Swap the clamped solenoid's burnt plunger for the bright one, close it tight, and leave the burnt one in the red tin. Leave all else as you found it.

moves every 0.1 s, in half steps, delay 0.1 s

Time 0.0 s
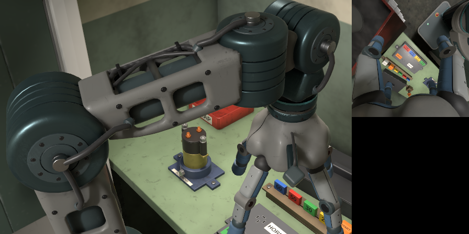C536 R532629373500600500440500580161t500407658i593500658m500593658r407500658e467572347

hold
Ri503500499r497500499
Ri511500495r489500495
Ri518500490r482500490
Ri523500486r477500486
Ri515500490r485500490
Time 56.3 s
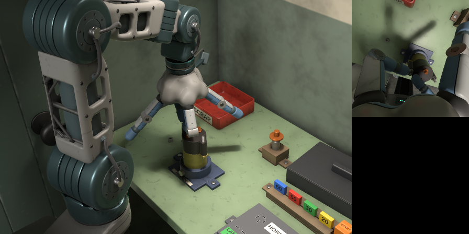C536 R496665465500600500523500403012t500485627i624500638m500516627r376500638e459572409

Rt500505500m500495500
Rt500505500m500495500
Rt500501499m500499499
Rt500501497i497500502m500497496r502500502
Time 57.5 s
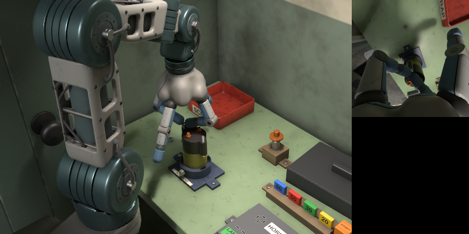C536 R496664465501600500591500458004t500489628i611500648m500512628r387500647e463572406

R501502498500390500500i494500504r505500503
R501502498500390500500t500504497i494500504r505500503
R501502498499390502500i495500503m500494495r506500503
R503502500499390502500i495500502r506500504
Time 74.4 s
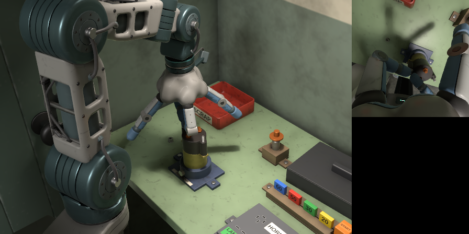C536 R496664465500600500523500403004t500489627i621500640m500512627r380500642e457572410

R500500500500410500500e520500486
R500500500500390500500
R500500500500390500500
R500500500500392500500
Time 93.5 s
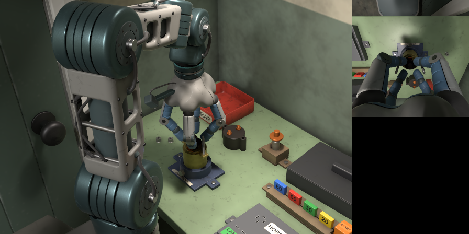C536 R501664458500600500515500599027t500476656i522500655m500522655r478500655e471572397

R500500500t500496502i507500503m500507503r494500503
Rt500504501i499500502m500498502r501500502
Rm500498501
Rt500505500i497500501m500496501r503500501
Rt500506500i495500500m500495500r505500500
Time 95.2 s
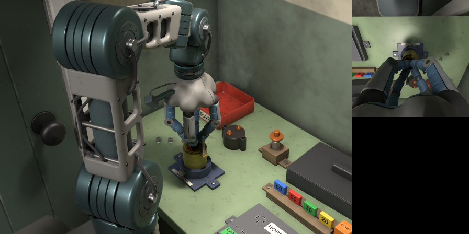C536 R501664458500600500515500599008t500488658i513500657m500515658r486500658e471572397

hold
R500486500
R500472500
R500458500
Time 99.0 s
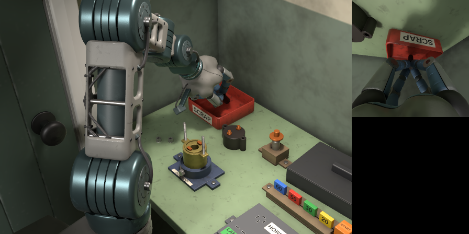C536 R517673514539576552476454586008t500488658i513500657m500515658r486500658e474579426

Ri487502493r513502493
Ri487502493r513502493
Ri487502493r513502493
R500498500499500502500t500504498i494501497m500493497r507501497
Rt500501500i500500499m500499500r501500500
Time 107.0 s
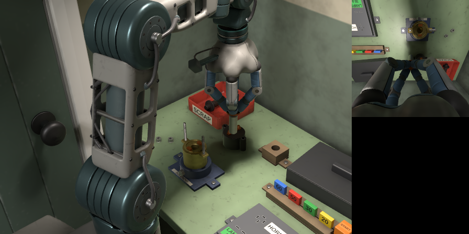C536 R520649464501600500515500599008t500488657i513500657m500516657r486500658e480574407

R417498480i488501493m501488493r512501493
R431502476
R450504479
R466502484
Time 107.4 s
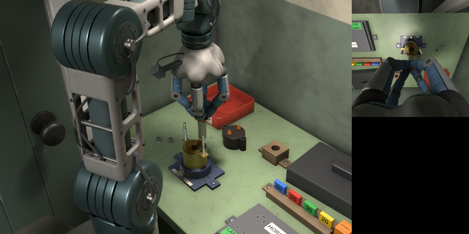C536 R504649460501600500515500599008t500488657i513500657m500515657r486500657e471572397

R482500493i488501494m501488494r512501494
Ri488501494m501488494r512501494
Ri488501494m501488494r512501494
Ri487501493m501488494r512501494
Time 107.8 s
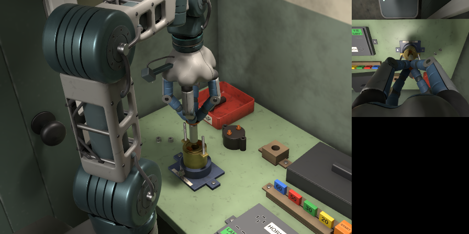C536 R501649458500600500515500599008t500488657i513500657m500515657r486500657e469572394

Ri487501493m501488494r512502494
Ri487502493m501488494r511502494
Ri487502493m501488494r511502494
Ri487502493m501488494r511502494
Ri487502493m501488494r511502494
Ri487502493m501488493r511502494
Ri487502493m502488493r511502494
R501502498t500506497i487502493m502488493r511502494
R501506496i488502494m502488494r511502495
R500510494i488502494m502488494r511502495
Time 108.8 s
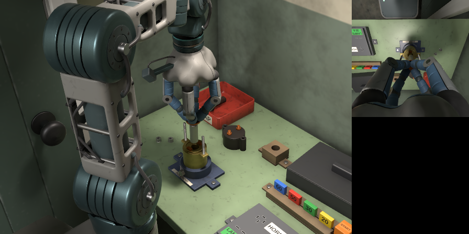C536 R501649458500600500515500599008t500488657i513500657m500515656r486500657e469572395

R500510497i487502493m502487493r511502494
R500510500i487502493m502487493r511502494
R500510500i487502493m502487493r511502494
R498510499i487502493m502487493r511502494
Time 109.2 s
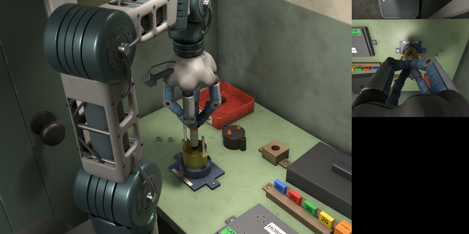C536 R501652458500600500515500599008t500488657i513500657m500516656r486500657e469572395

R500510500i487502493m502487493r511502494
R500512500i487502493m502487493r511502495
R501512498i487502493m502487493r510502495
R500510500i487502493m502487493r510503495
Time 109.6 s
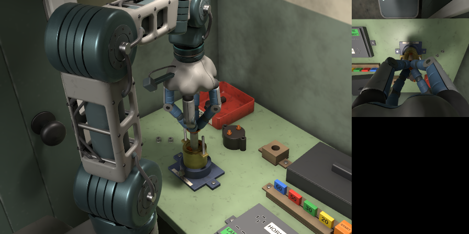C536 R501654458500600500515500599008t500488657i513500657m500516656r486500657e469572395

R500506500i487502493m502487493r510503495
Ri487503493m502487493r510503495
Ri487503493m502487493r510503495
Ri487503493m502487493r510503495
Ri487503493m502487493r510503495
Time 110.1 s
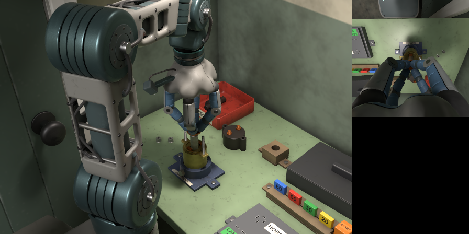C536 R501656458500600500515500599008t500488657i513500657m500516656r486500658e470572395

R500504500t501505497i487503493m502487493r510503495
R500516503i487503493m502487493r510503495
R500526503i487503493m502487493r510503495
R500530503i487503493m502486493r510503495
R499526502i487503493m502486493r510503495
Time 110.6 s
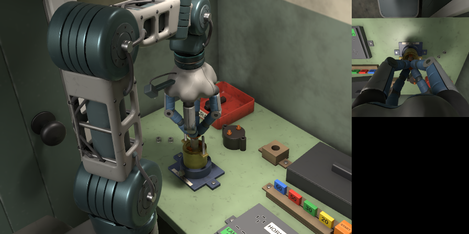C536 R501659458500600500515500599009t500488657i513500657m500515656r486500658e470572396

R500524503i487503493m502487493r509503495
R500518503i487503493m502488494r509503496
Ri487503493m502487493r509503496
Rt501505498i487503493m502487493r509503496
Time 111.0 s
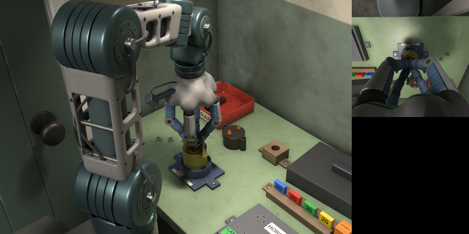C536 R501664458500600499515501599008t500488657i513500657m500515656r486500657e471572398

Rt501505498i487503493m502487493r509503496
Rt501505498i486503493m502487493r509503496
R500500500t501505498i486503493m502487493r509503496
Rt501505498i486503493m503487493r509503496
Rt501505498i486503492m503487493r509503496
Rt501505498i486503492m503487493r509503496
Rt501505498i486503492m503487493r509503496
R500500500i486503492m503487493r509503495
Ri486503492m503487493r509503495
Rt501505497i486503492m503487493r509503495
Rt501505498i486503492m503488493r509503496
Rt500502499i493502496m501494497r505502498
Rt500500501i501500500m500500501r500500501
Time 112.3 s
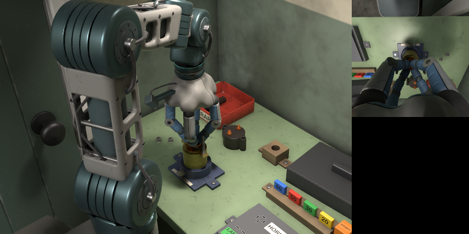C536 R501664458500600500515500599008t500488657i513500657m500515656r486500657e471572398

Rt500498500i502500500m500502500r498500500
Rt500496500i504500500m500504500r496500500
Rt500488499i510500499m500511499r489500499
Rt500475499i522500500m500522500r478500499
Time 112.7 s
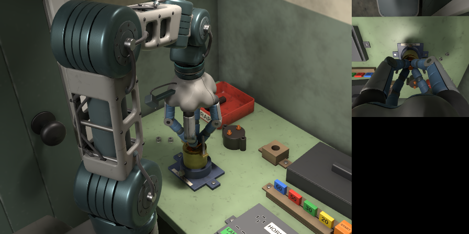C536 R501664458500600500515500599015t500485658i516500657m500519657r483500658e471572398

Rt500474499i525500500m500524500r476500499
Rt500482500m500516500r482500500
Rm500507500r491500500
hold
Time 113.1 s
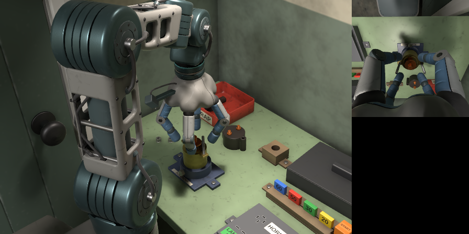C536 R501664458500600500515500599065t500458657i540500657m500541657r459500657e471572398

R500494500
R502482501
R503466503
R502452501
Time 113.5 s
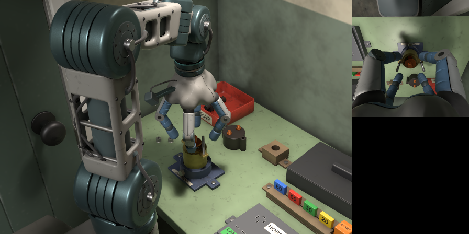C536 R501661458500600500515500599066t500457657i542500657m500542657r458500657e471572397

R512450513t500501500
R536462535
R557482556
R568494568
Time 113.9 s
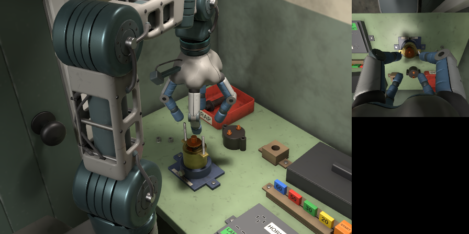C536 R506652463500600500515500599065t500458657i543500657m500542657r458500657e471572399

R571502571
R571508571
R562526560
R543550545
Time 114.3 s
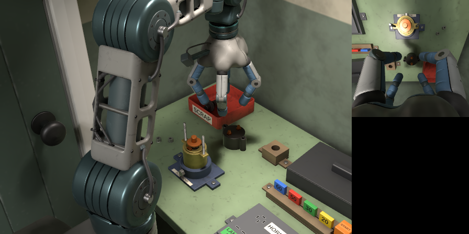C536 R521653477499600499515501599065t500458657i543500657m500542657r458500657e481577416

R525566526
R511572512
R503562503
R500544500
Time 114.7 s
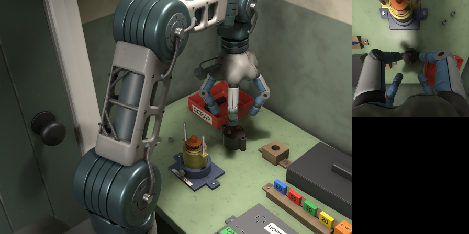C536 R525666482499600499515501599065t500458657i543500657m500542657r458500657e487582424

R498524499
R498510499
hold
hold
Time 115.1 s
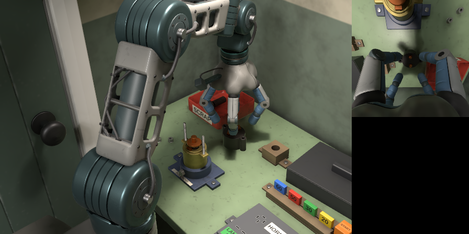C536 R525671482500600500515500599065t500458657i543500657m500542657r458500657e488583425

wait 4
R500514500
R500530500
R500544500500502500500
R500546500
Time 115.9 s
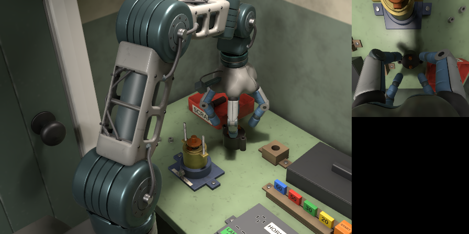C536 R525674482500600500515500599065t500458657i543500657m500542657r458500657e489583426

R500542500
R498534499
R498518499
R500504500
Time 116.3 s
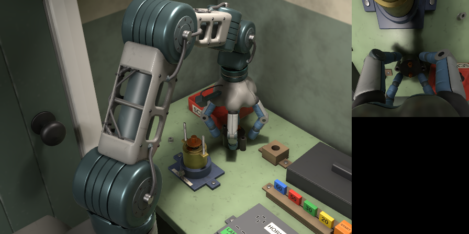C536 R525683482500600500516500599065t500458657i543500657m500542657r458500657e490585428

R500500500
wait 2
Rt500504500i496500500m500496500r505500500
hold
Rt500504500i496500500m500496500
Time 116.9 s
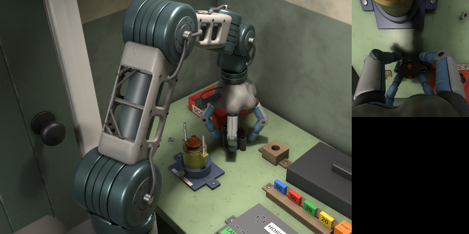C536 R525684482500600500516500599062t500460657i541500657m500540657r460500657e490585428

Rt500504500i496500500m500496500r505500500
Rt500504500i496500500m500496500r505500500
Rt500504500i496500500m500496500
Rt500504500i496500500m500496500r505500500
Rt500499500i496500500m500501500r499500500
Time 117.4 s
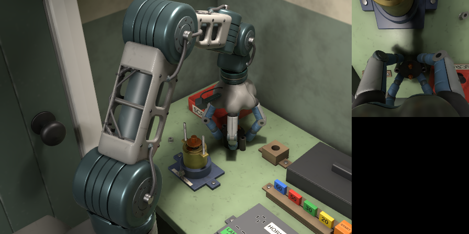C536 R525683482500600500516500599051t500466658i535500657m500535657r466500658e490585428

Rt500503499i495500499m500496499r505500498
Rt500507498i490500497m500489497r511500496
Rt500511497i485500495m500484495r517500494
Ri485500494
Rt500509497
hold
Ri486500495
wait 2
R500486500
R500468500
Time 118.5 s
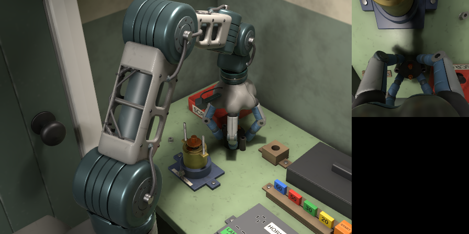C536 R525683482500600500516500599048t500467657i534500657m500534657r467500657e490585428

R500444500
R500424500
R500408500
R498398499
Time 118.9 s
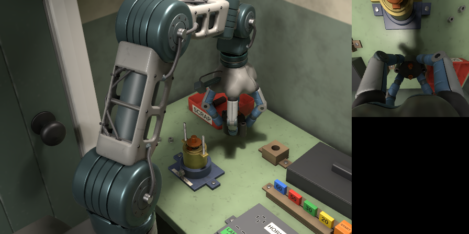C536 R525671482500600500516500599048t500467657i534500657m500534657r467500657e488583425

R494398492
R483404483500500500500
R460432461
R438462440
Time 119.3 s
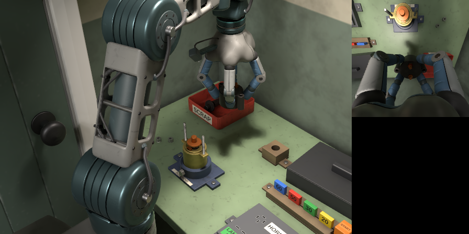C536 R523650480500600501516499599048t500467657i534500657m500534657r467500657e484579420

R429486426
R427496425499498502500
R433502433
R443506444
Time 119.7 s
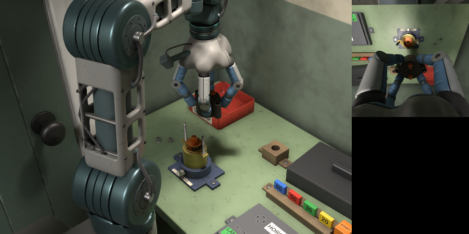C536 R508647465500600501515499599048t500467657i534500657m500534657r467500657e474573404

R463514463
R481520482
R494514495
hold
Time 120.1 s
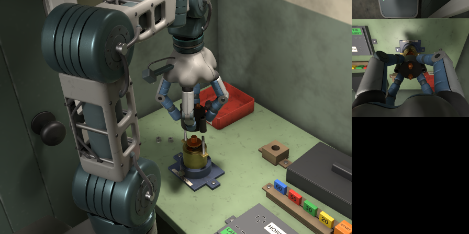C536 R501650458500600500515500599048t500467657i534500657m500534657r467500657e468572395

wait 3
R500500500
hold
hold
R500502500
R501506498500502500500
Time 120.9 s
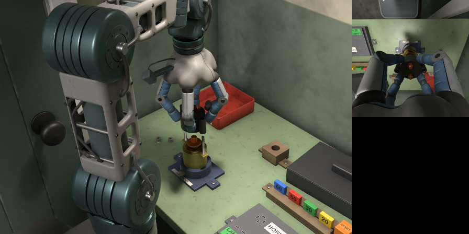C536 R501650458500600500515500599048t500467657i534500657m500534657r467500657e469572395

R501510498m499486495r515500495
R501510498
R500510500m499486495
R500510500m499486495
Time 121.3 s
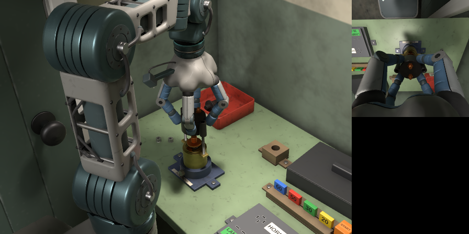C536 R501652458500600500516500599048t500467657i534500657m500534657r467500657e469572395

R500510500m499486495
R500510500m499486495
R500508500m499486495
Rm499486495
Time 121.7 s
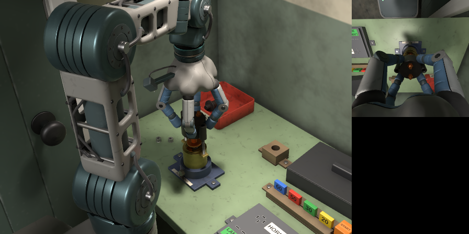C536 R501655458500600500516500599048t500467657i534500657m500534657r467500657e469572396

Rm499486495
Rm499486495
Rm499486495
R500502500m498486495
R500510500m498486495
R500520500m498486495
R500528500m498486495
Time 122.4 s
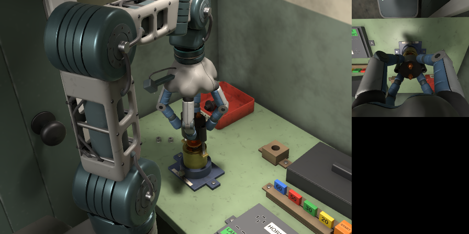C536 R501656458500600500516500599048t500467657i534500657m500534657r467500657e469572396

R500532500m498486495
R500530500m498486495
R500526500m498486495
R500520500m498486495
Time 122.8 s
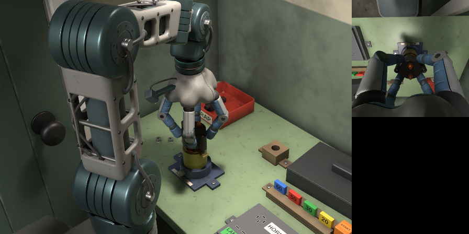C536 R501662458500600500516500599048t500467657i534500657m500534657r467500657e470572398

R500514500m498486495
R500508500m498486495
Rm498486495
Rm498486495
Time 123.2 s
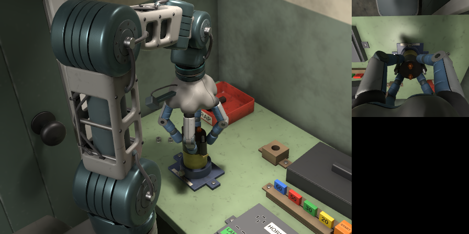C536 R501665458500600500516500599048t500467657i534500657m500534657r467500657e471572399

Rm498486495
Rm498486495
R500500500m498486495
Rm498486495
Rm498486495
Rm498486495
R500500500m498486495
Rm498486495
Rm498486495
Rm498486495
Rt500506498i490500497m498490497r510500497
Rt500502499i497500499m500497499r503500499
Rt500499500i501500500m500501500r499500500
Rt500497500i503500500m500503500r497500500
Rt500495500i505500500m500505500r494500500
Rt500492500i508500500m500508500r491500500
Rt500494500i506500500m500506500r494500500
hold
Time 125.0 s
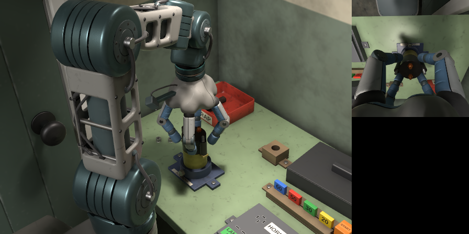C536 R501665458500600500516500599059t500461657i539500657m500539657r461500658e471572399

R500496500i501500500
R500486500
R500470500
R500450500
